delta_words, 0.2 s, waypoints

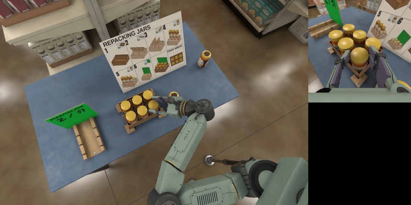R 3 716 237, -80 54 27, 32 0 95, 51. Base. Camera 823, 0 94 33, 100 0 0

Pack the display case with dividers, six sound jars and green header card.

R down 2 tipaway 0 open 16 B500499500
